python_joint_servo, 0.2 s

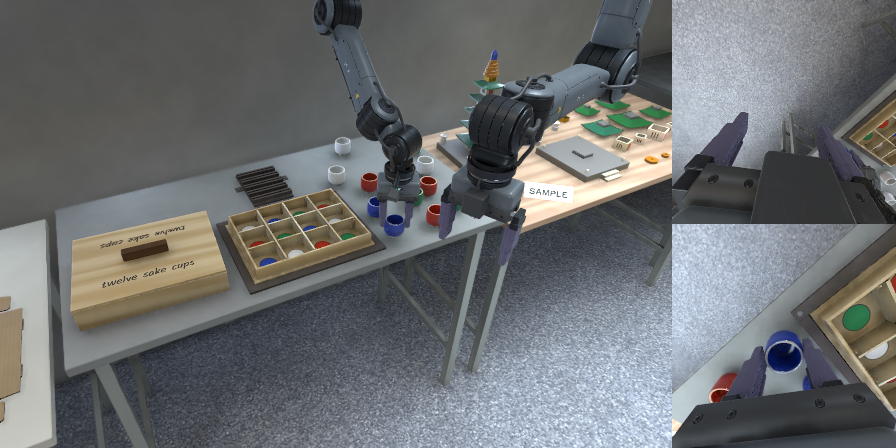R joints 7 20 -69 77 -26 -58 -123, 204 -67 60, 0 0 -100, 58 -82 0, 49. L joints -3 1 -8 101 7 -98 1, 415 207 268, 0 0 -100, 0 -100 0, 94. Torso joints 753. Base. Camera 1028 411 770, -62 -50 -61, -62 78 0
right.servo_j([0.122, 0.353, -1.207, 1.348, -0.459, -1.015, -2.138])
right.gripper.move(0.049)
left.servo_j([-0.045, 0.023, -0.143, 1.762, 0.119, -1.714, 0.026])
left.gripper.move(0.094)
torso.move(0.753)
base.move(0.000, 0.000, 0.000)

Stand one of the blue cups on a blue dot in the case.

right.servo_j([0.073, 0.389, -1.113, 1.496, -0.556, -1.118, -2.101])
right.gripper.move(0.040)
left.servo_j([-0.046, 0.024, -0.143, 1.763, 0.119, -1.715, 0.026])
